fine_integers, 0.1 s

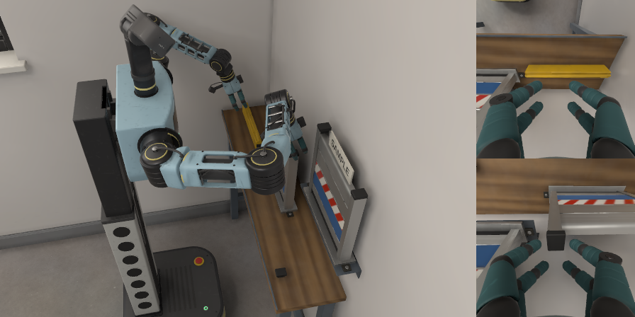R 505 -55 303, 35 3 -93, -2 100 2, 40, tips 18 -28 131, 19 28 131, -19 19 129, -19 -19 129. L 391 378 191, 32 0 -95, -1 100 0, 38, tips 19 27 131, 19 -27 131, -19 -28 131, -19 27 131. Base. Camera 125 -1087 1309, 12 71 -69, 98 -19 -1
50485,-5465,30298,-176,27790,360,4012,1850,-2823,13101,1857,2809,13115,-1857,1854,12903,-1857,-1864,12896,39114,37775,19131,-86,28143,29,3792,1882,2697,13068,1857,-2715,13092,-1857,-2781,13090,-1857,2727,13093,0,0,0

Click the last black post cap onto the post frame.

48844,-6556,32240,-165,27801,366,3923,1850,-2851,13093,1857,2773,13119,-1857,2654,13103,-1857,-2604,13057,39096,37759,19154,-83,28142,45,3807,1882,2706,13068,1857,-2698,13084,-1857,-2797,13089,-1857,2730,13092,-12,-18,1
